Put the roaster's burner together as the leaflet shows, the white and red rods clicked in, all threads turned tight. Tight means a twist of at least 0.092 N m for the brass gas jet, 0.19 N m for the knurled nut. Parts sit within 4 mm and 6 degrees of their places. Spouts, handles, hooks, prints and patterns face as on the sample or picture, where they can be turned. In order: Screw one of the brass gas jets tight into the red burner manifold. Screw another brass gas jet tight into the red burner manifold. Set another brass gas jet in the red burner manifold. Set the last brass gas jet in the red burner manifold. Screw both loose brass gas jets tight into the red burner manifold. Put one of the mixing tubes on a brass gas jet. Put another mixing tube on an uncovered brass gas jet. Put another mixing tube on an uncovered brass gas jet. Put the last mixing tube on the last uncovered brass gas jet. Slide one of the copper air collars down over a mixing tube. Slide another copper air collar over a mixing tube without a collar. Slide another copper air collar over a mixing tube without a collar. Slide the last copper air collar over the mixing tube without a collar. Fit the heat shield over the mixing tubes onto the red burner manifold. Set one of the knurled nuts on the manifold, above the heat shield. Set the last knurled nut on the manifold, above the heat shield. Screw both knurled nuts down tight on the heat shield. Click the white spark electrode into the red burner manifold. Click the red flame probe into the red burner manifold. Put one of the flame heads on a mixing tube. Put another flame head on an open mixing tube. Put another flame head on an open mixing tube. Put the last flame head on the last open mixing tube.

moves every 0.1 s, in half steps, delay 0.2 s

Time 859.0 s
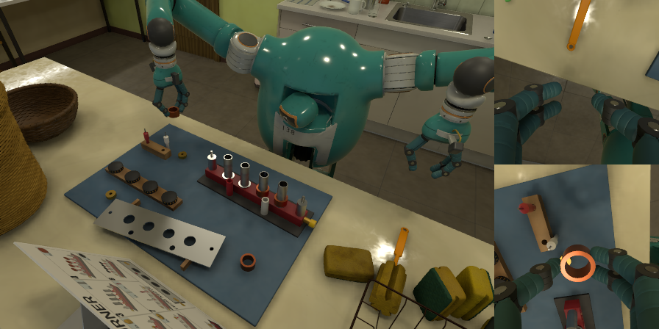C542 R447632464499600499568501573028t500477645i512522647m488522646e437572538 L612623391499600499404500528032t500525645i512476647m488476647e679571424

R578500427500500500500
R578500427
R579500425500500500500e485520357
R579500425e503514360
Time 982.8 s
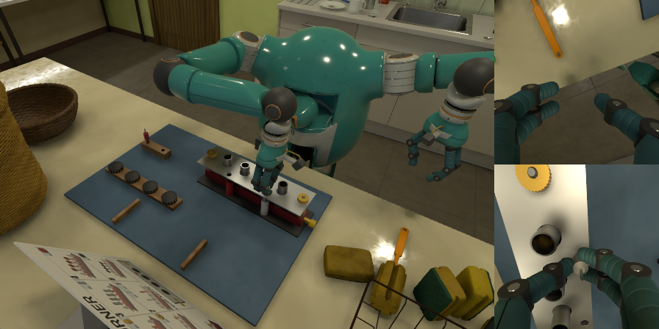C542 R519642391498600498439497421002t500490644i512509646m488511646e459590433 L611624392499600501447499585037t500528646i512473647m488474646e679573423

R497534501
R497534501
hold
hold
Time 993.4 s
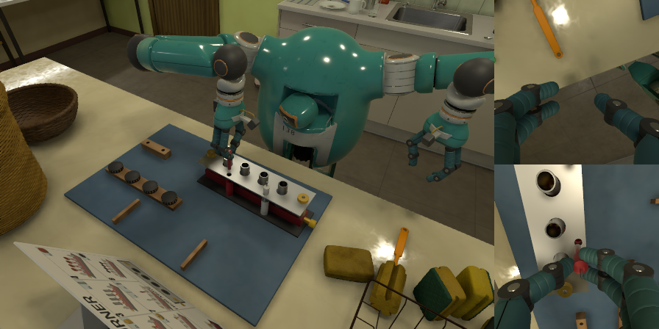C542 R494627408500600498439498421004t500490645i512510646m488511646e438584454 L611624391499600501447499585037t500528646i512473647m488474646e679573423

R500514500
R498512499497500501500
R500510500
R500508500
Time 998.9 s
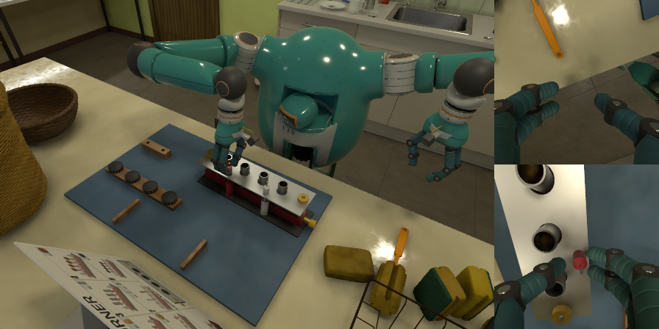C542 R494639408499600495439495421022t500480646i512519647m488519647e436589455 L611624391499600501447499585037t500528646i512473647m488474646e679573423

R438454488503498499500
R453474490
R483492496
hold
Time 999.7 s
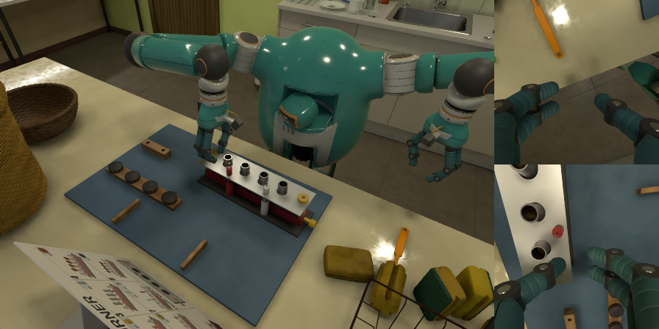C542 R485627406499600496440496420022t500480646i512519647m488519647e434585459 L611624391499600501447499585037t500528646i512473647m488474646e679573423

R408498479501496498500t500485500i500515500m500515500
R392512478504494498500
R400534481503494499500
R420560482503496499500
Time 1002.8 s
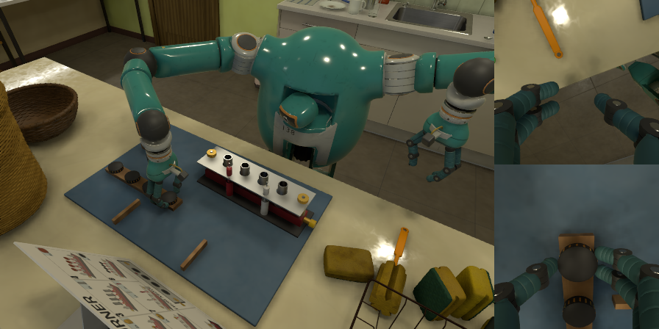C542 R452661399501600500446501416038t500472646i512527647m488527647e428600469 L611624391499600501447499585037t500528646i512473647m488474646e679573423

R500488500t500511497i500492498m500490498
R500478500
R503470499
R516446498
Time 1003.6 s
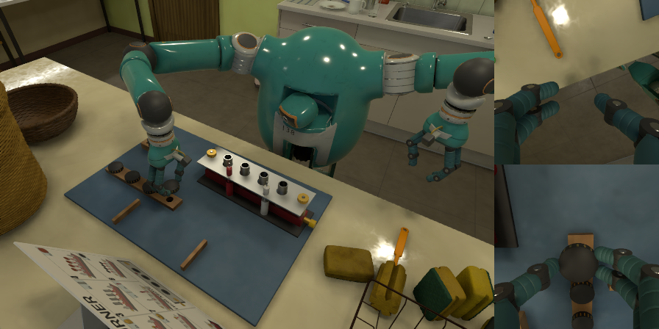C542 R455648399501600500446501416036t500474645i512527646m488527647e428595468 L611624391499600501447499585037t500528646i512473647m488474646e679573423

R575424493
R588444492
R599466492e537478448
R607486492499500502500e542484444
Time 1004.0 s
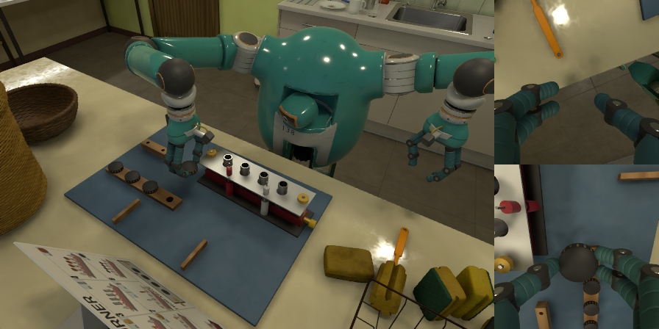C542 R472628397502600500446501416036t500474645i512527646m488527647e433588460 L611624391499600501447499585037t500528646i512473647m488474646e679573423

R609496492e546490442
R608500490
R608500490
R607498492
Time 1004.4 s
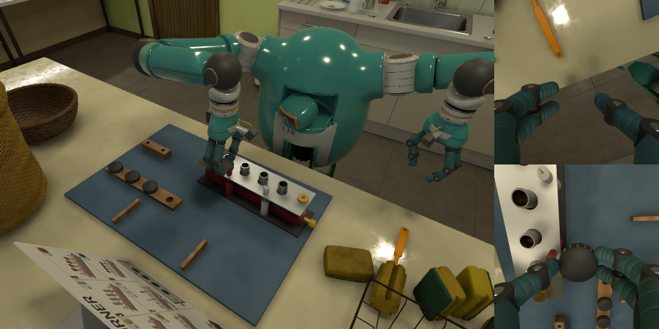C542 R495626395501600500446500416036t500474645i512527646m488527647e442585448 L611624391500600501447499585037t500528646i512473647m488474646e679573422

R604500493
R589500493
R574498494
R551498496
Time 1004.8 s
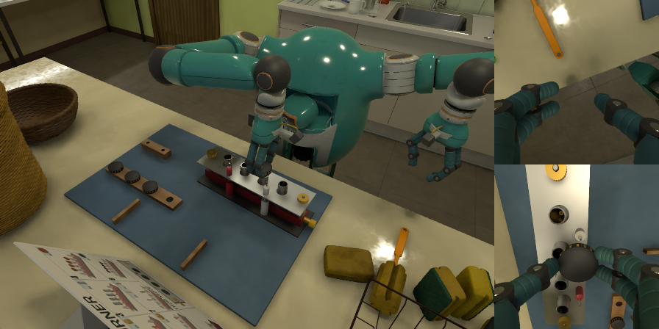C542 R518626394501600500446501416036t500474645i512527646m488527647e456584435 L611624391499600501447499585037t500528646i512473647m488474646e679573422

R533500498
R516500498
hold
R500498500
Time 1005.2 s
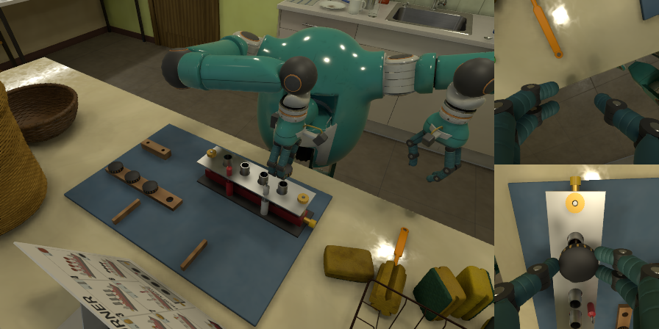C542 R528626393501600500446501416036t500474645i512526646m488527647e465583430 L611624391499600501447499585037t500528646i512473647m488474646e679573422

hold
R499500502
R500506500
R502514501
R503524502
R503528502501500503500
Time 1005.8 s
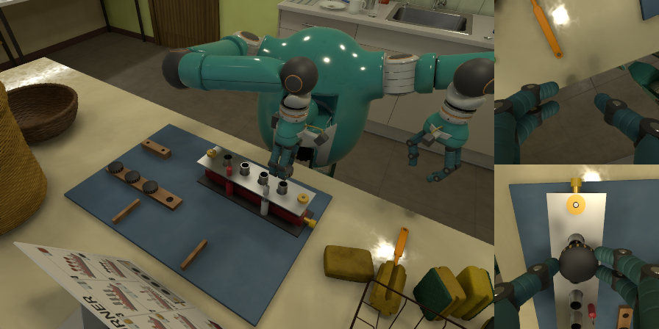C542 R528626393502600500446501416036t500474645i512526646m488527647e466583429 L611624391499600501447499585037t500528646i512473647m488474646e679573423

R502524501
R502516501
R501510503
R499506502
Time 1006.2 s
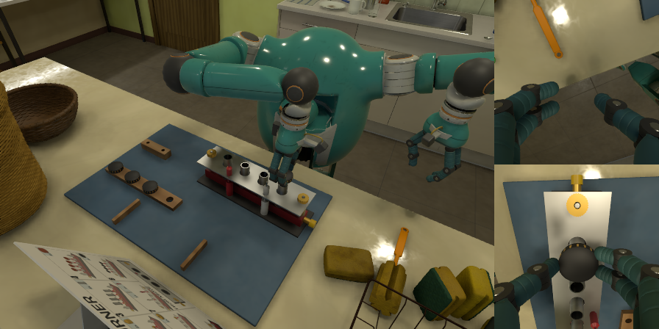C542 R529632393500600501446501416036t500474645i512526646m488527647e466586429 L611624391499600501447499585037t500528646i512473647m488474646e679573423

R498506499
R501508498
R500510500
R500510500
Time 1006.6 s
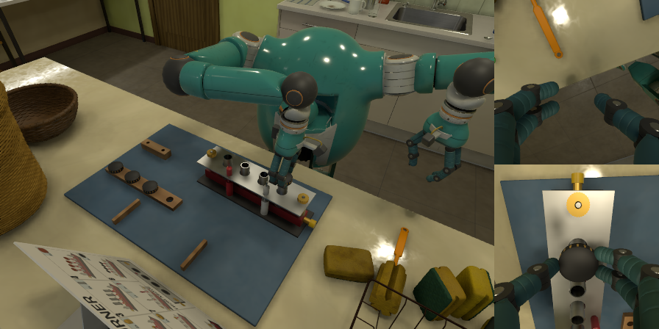C542 R529634393500600501446501416036t500474645i512526646m488527647e465587429 L611624391499600501447499585037t500528646i512473647m488474646e679573423

R500510500
R502508501
R500504500
hold
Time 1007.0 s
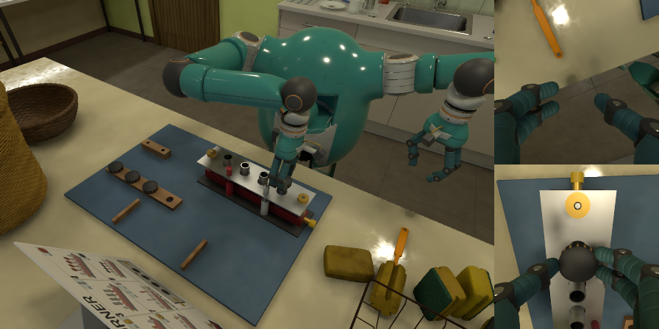C542 R529636393500600501446501416036t500474645i512526646m488527647e465589429 L611624391499600501447499585037t500528646i512473647m488474646e679573423

hold
R500500500t500505499i500496500m500495499
Rt500499500i500499500m500499500
Rt500498500i500501500m500501500
Rt500497500i500503500m500503500
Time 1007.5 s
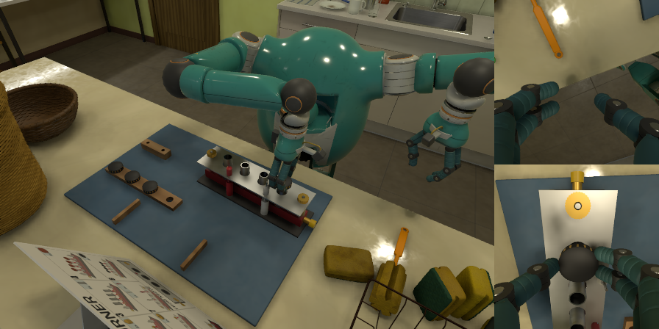C542 R529637393500600501446501416036t500474645i512527646m488527647e465589429 L611624391499600501447499585037t500528646i512473647m488474646e679573423

Rt500497500i500504500m500504500
Rt500495500i500505500m500505500
Ri500503500m500503500
Ri500502500
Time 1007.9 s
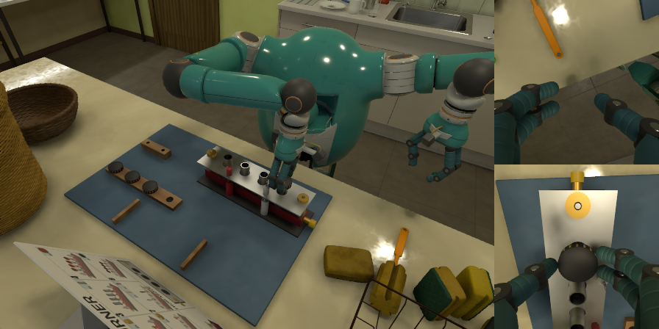C542 R529637393500600501446501416042t500470645i512529646m488530647e465589429 L611624391499600501447499585037t500528646i512473647m488474646e679573423

hold
hold
R500498500
R500494500
R500486500
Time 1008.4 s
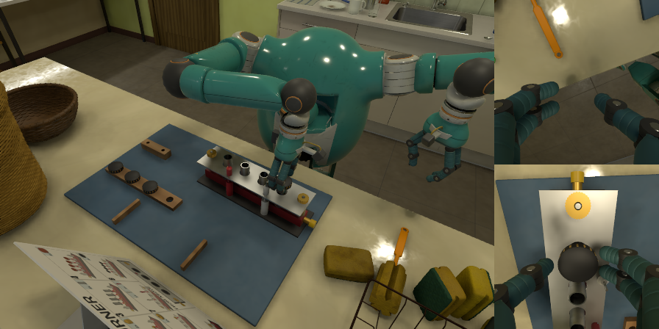C542 R529637393500600501446501416049t500466645i512532646m488532647e465589429 L611624391499600501447499585037t500528646i512473647m488474646e679573422

R500480500
R492470502
R475456505
R448460509e464476529
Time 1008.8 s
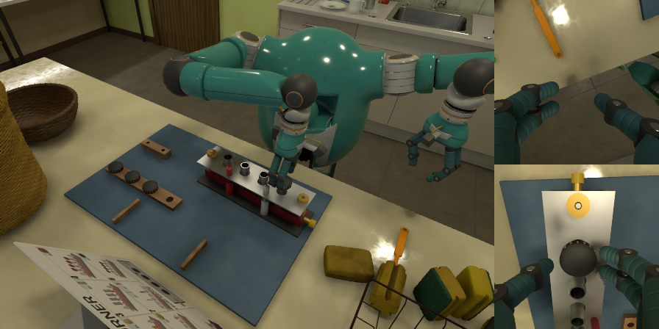C542 R529634393500600501446501416049t500466645i512532646m488532647e465588429 L611624391499600501447499585037t500528646i512473647m488474646e679573423

R421478514501500498500e440488542
R404492517
R400502517
R401498515
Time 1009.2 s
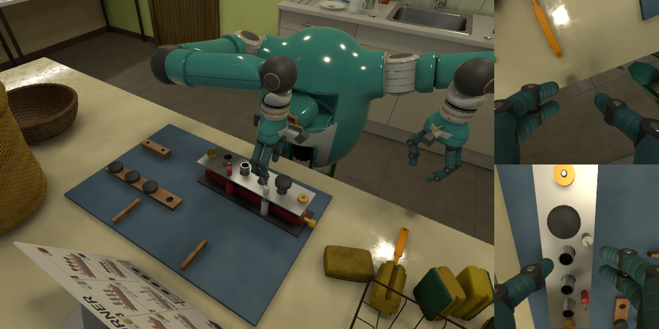C542 R516627396501600500446501416049t500466645i512532646m488532647e458583435 L611624391499600501447499585037t500528646i512473647m488474646e679572423

R400500517
R400500517
R400500517500500500500
R402500516
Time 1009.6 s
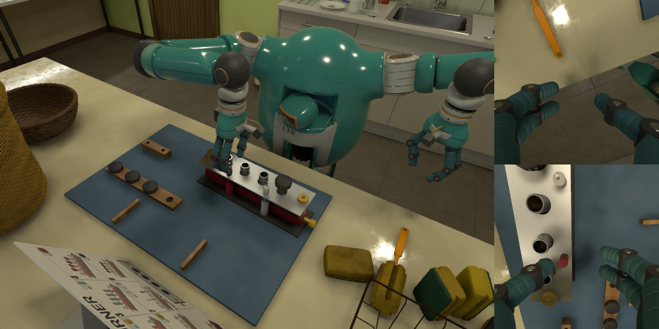C542 R493627399501600500446501416049t500466645i512532646m488532647e443585447 L611624391499600501447499585037t500528646i512473647m488474646e679573423

R401500518
R400504517e466498564
R402512516500500500500e470498562
R408528515
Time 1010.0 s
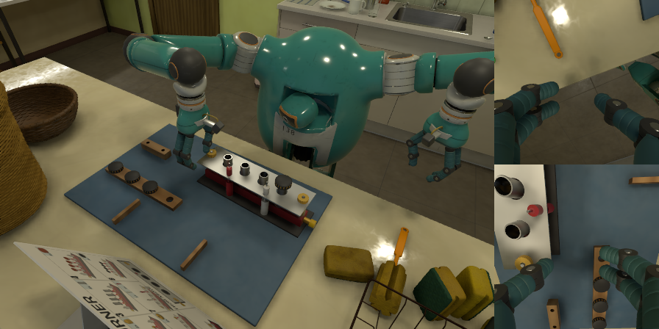C542 R472627403501600500446500416049t500466645i512532646m488532647e433586461 L611624391499600501447499585037t500528646i512473647m488474646e679573423

R413548514
R422558512500500500500
R432568512
R444566511
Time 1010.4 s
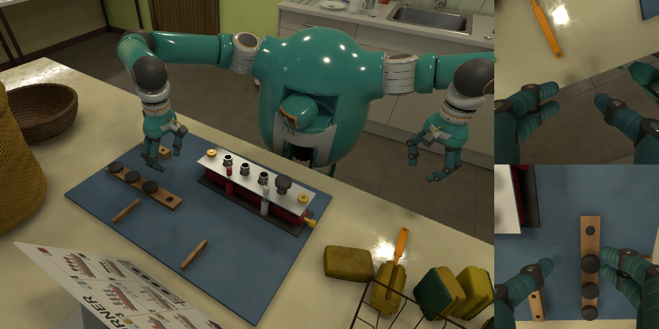C542 R452634407501600500446501416049t500466645i512532646m488532647e427588474 L611624391499600501447499585037t500528646i512473647m488474646e679573423

R454556508
R465542505
R476530503
R486518503
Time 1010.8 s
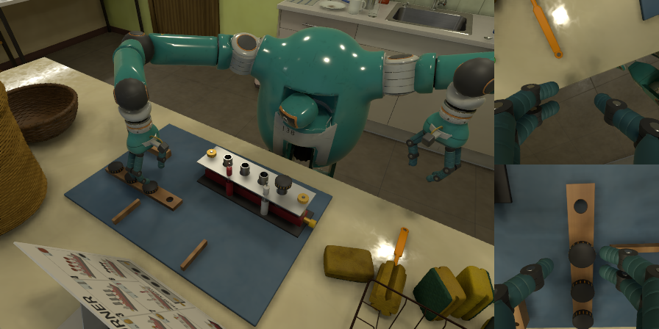C542 R440648409501600500446501416049t500466645i512532646m488532647e424592481 L611624391499600501447499585037t500528646i512473647m488474646e679573423

hold
hold
hold
R499510502
R496522502
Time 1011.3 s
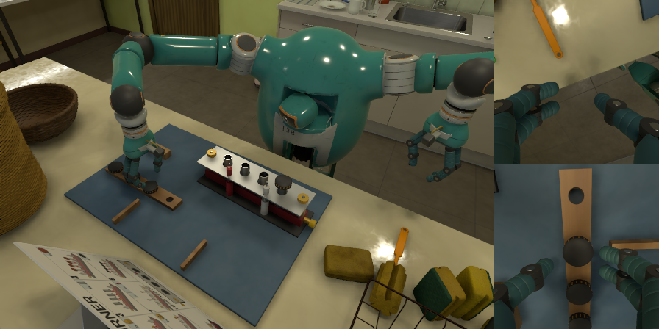C542 R437651409501600500446500416049t500466645i512532646m488532647e424594482 L611624391499600501447499585037t500528646i512473647m488474646e679573423

R496534502
R498540499
R500536500
R500522500
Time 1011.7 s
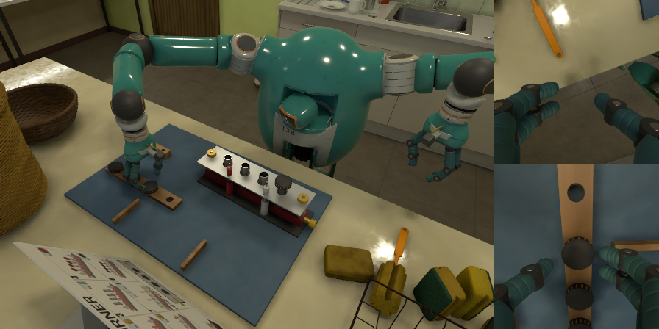C542 R437655409501600500446500416049t500466645i512532646m488532647e424595482 L611624391499600501447499585037t500528646i512473647m488474646e679573423

R500510500
hold
hold
R500500500
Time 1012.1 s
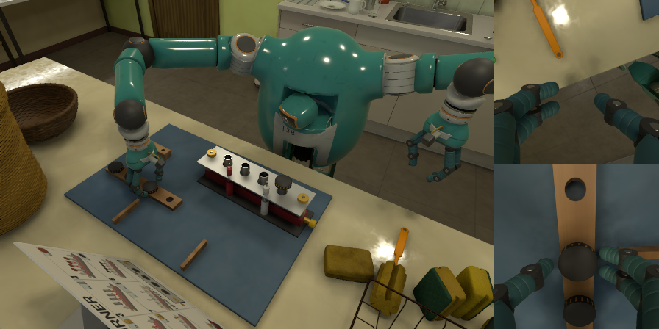C542 R437661409501600500446501416049t500466645i512532646m488532647e423597482 L611624391499600501447499585037t500528646i512473647m488474646e679573423

Rt500504500i500496500m500495500
Rt500512500i500488500m500488500
Rt500512500m500488500
Rt500503499i500498499m500497499
Rt500505498i500498499m500496498
Rt500510496i500494498m500493497
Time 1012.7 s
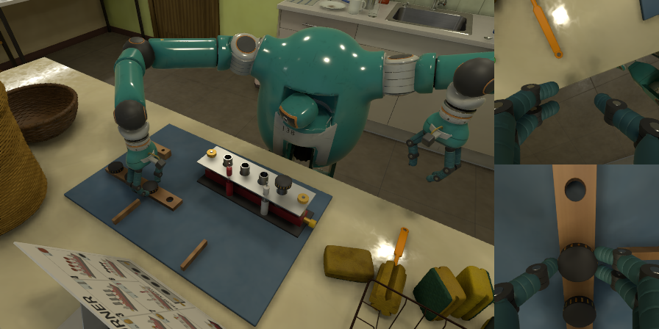C542 R437661409501600500446500416037t500472646i512526647m488526648e423597482 L611624391499600501447499585037t500528646i512473647m488474646e679573423

hold
R500494500t500511497i500492498m500491498
R500488500m500490498
R500478500
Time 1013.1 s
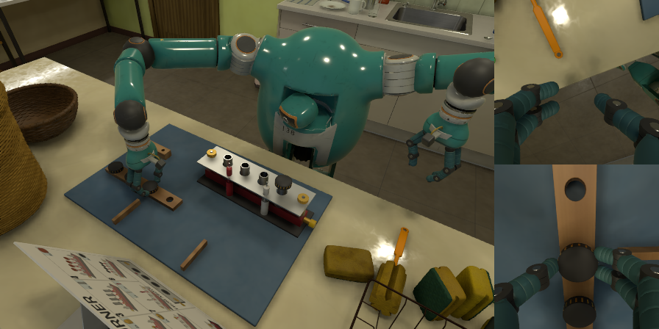C542 R437661409501600500446500416036t500473645i512526646m488527647e423597482 L611624391499600501447499585037t500528646i512473647m488474646e679573423

R503468499i500492498
R516448498
R529430496e504472493
R542420495500502500500e507468490
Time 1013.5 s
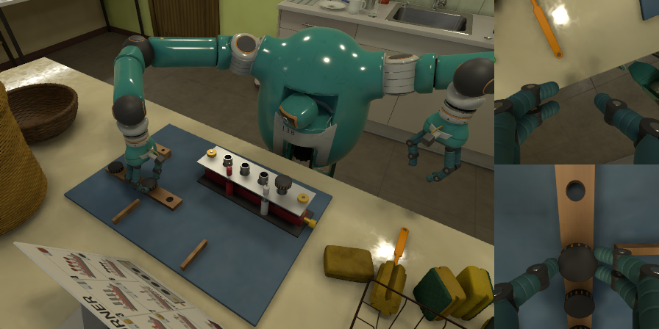C542 R437658409501600500446500416036t500473645i512526646m488526647e423596482 L611624391499600501447499585037t500528646i512473647m488474646e679573423

R551416496500504500500
R557416495
R565424493501502498500
R575440493500504500500
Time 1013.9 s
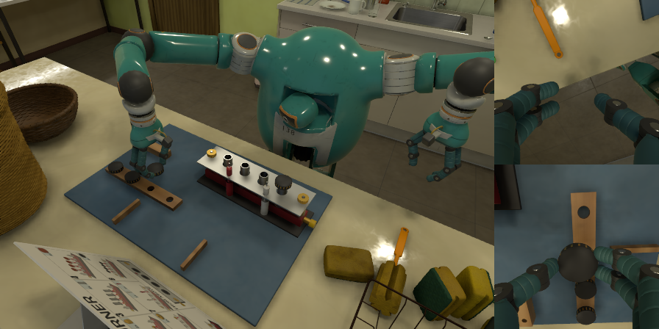C542 R445640409501600499445500416036t500473645i512526646m488526647e425590480 L611623391499600501447499585037t500528646i512473647m488474646e679573423

R588458492
R595476492500502500500
R599490489
R600498490501504498500e530492441
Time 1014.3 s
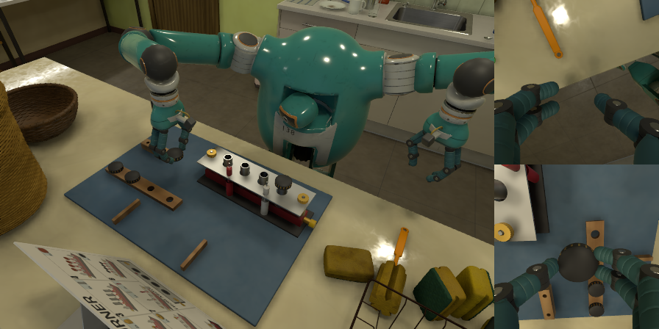C542 R459628407501600499443500418036t500473645i512526646m488526647e428586471 L611624391499600501447499585037t500528646i512473647m488474646e679573423

R600500490e535490441
R600500490500502500500
R602498492500502500500
R598500491500504500500
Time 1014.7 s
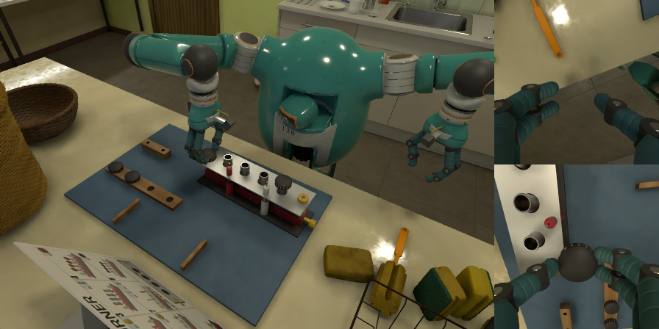C542 R483626405501600500442501419036t500473645i512526646m488526647e435585458 L611624391500600501447499585037t500528646i512473647m488474646e679573422

R592498492
R579500493498502499500
R564500495
R544500496
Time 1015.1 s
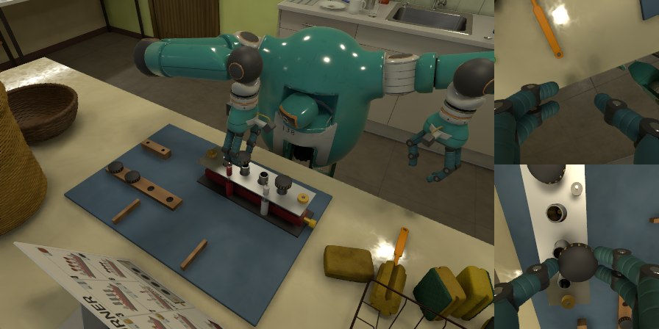C542 R502626403501600500440501420036t500473645i512526646m488526647e446584444 L611624391500600501447499585037t500528646i512473647m488474646e679573423

R528498497
R514498500
R504500501500502500500
R500500500
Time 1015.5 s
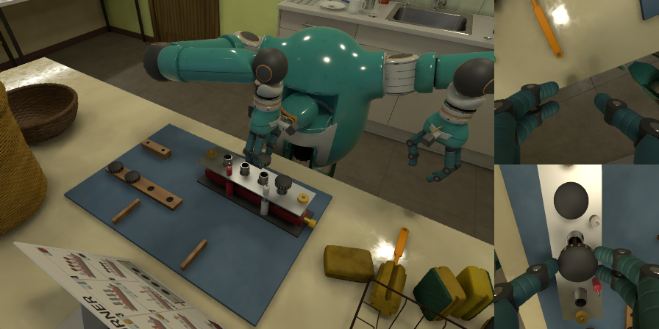C542 R516626402501600500440500420036t500473645i512526646m488526647e453583438 L611624391499600501447499585037t500528646i512473647m488474646e679573423

hold
hold
R500506500
R501514498
R503524499
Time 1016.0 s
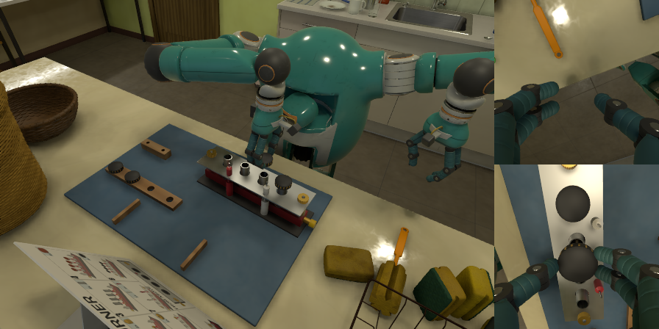C542 R516626402501600500439500421036t500473645i512526646m488526647e453583438 L611624391499600501447499585037t500528646i512473647m488474646e679573423

R503528499
R503524499
R502516501e500500500
R500510500
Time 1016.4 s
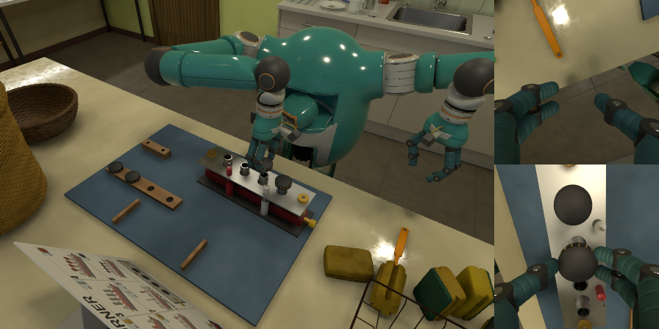C542 R517631401501600500439501421036t500473645i512526646m488526647e453586437 L611624391499600501447499585037t500528646i512473647m488474646e679573423

R500506500
R500506500
R500508500
R500510500
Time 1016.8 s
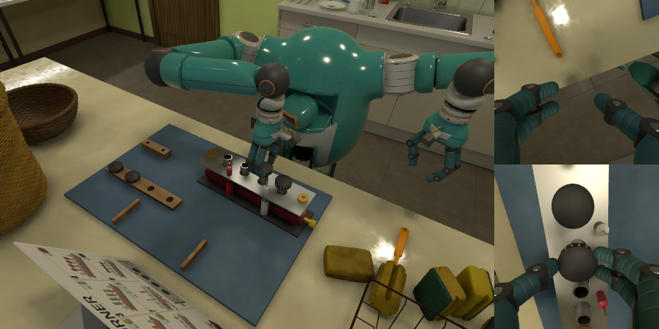C542 R517633402501600500439501421036t500473645i512526646m488526647e453586437 L611624391499600501447499585037t500528646i512473647m488474646e679573423

R500512500
R500510500
R500508500
hold
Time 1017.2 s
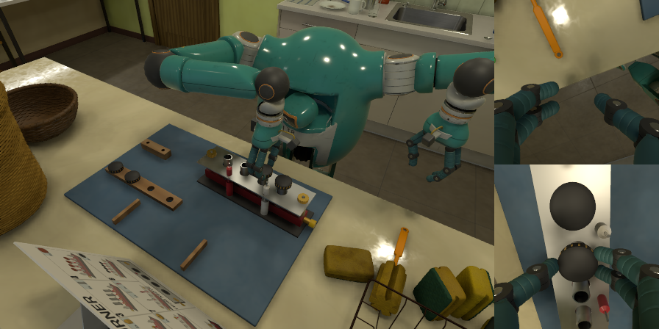C542 R517635401501600500439501421036t500473645i512526646m488526647e452588437 L611624391499600501447499585037t500528646i512473647m488474646e679573423

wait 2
R500500500t500505499i500496499m500495499
Rt500501500i500499500m500499500
Rt500499500i500502500m500502500
Rt500497500i500503500m500503500
Rt500496500i500504500m500504500
Rt500495500i500505500m500505500
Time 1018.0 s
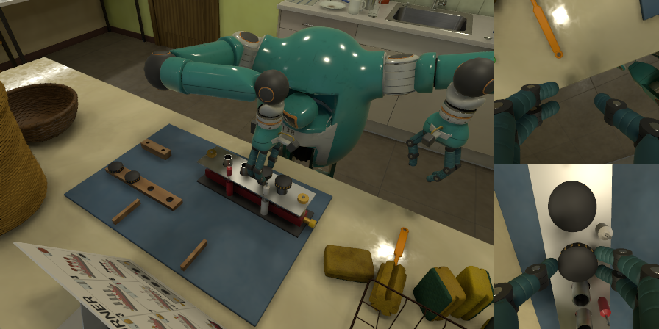C542 R517637401501600500439501421039t500472645i512527647m488528647e452588437 L611624391499600501447499585037t500528646i512473647m488474646e679573423

hold
hold
hold
hold
R500498500
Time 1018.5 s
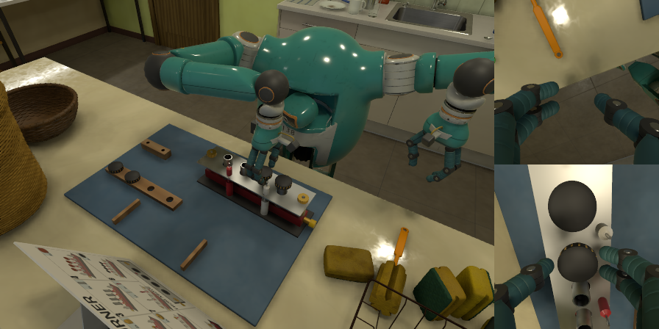C542 R517637401501600500439501421049t500466645i512533646m488533647e452588437 L611624391499600501447499585037t500528646i512473647m488474646e679573423

R500494500
R500486500
R500480500
R489470502
R472456505
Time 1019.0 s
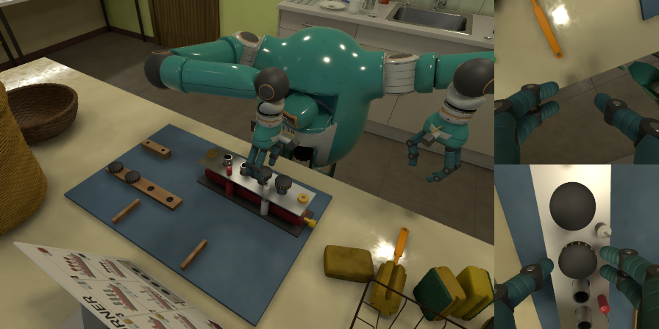C542 R517635401501600500439501421049t500466645i512533646m488533647e452588437 L611624391499600501447499585037t500528646i512473647m488474646e679573423

R448460509
R419478513
R401494518
R397498520
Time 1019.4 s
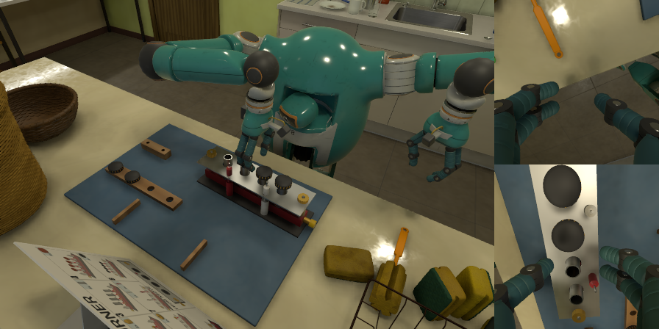C542 R509627403501600499439500421049t500466645i512533646m488533647e449584441 L611624391499600501447499585037t500528646i512473647m488474646e679573423

R397500520
R398500518502500501500
R398500518e461496572
R398500518e465494573
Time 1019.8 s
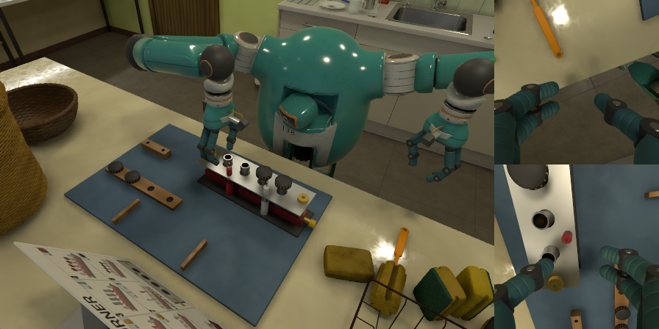C542 R486627407501600499439500421049t500466645i512533646m488533647e436585457 L611624391499600501447499585037t500528646i512473647m488474646e679573423

R398500518500500500500e472496570
R397500517
R397502517
R398516518
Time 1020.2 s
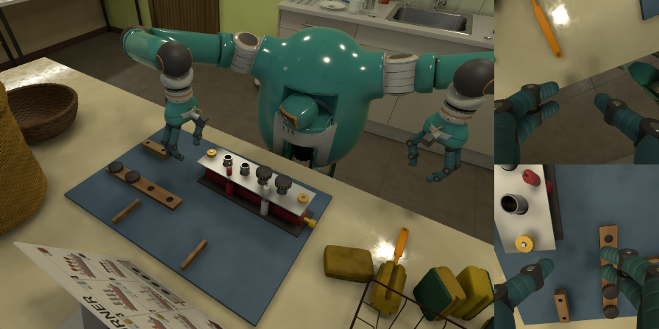C542 R463627411501600499439500421049t500466645i512533646m488533647e428585472 L611624391499600501447499585037t500528646i512473647m488474646e679573423

R404526517
R411542517
R420558516
R428570514500500500500
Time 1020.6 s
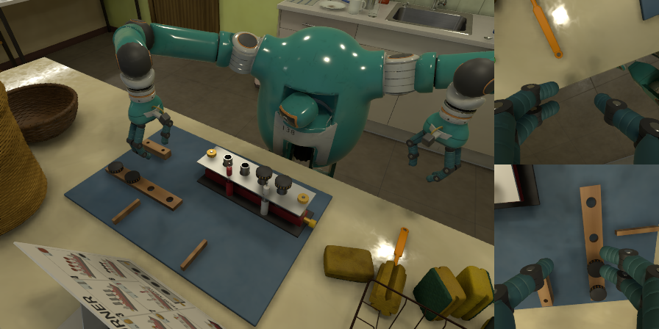C542 R442631415501600499439500421049t500466645i512533646m488533647e424585485 L611624391499600501447499585037t500528646i512473647m488474646e679573423

R439568512
R448558509
R462544506
R475530505
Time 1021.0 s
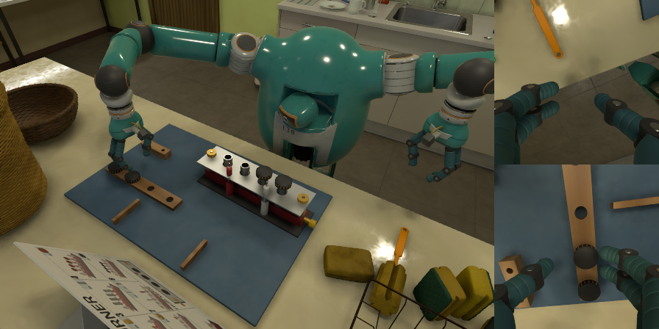C542 R427645418501600500439501421049t500466645i512533646m488533647e423589492 L611624391499600501447499585037t500528646i512473647m488474646e679573423

R486518503
R494506501
hold
hold
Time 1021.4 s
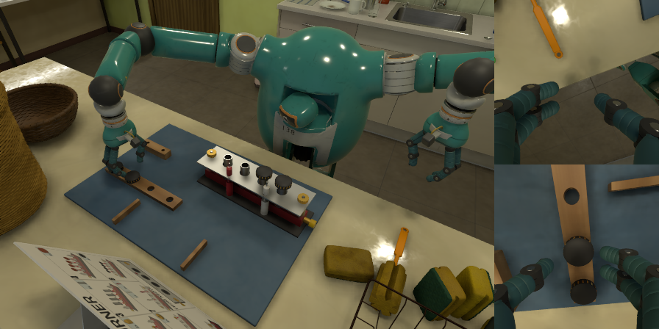C542 R422651419501600500439500421049t500466645i512533646m488533647e422591493 L611624391499600501447499585037t500528646i512473647m488474646e679572423

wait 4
R500510500
R497522501
R497536501
R497542501e499504497
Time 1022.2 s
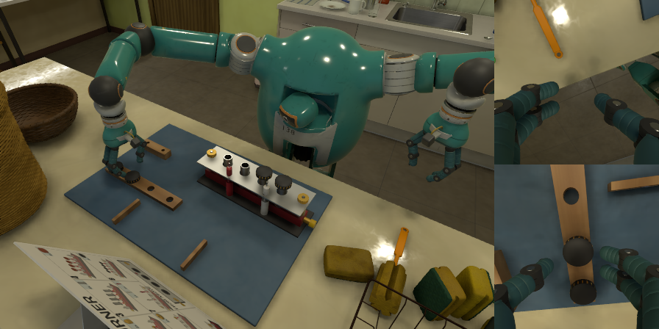C542 R422651419501600499439500421049t500466645i512533646m488533647e422591493 L611624391499600501447499585037t500528646i512473647m488474646e679572423

R500534500
R500520500
R500510500
hold
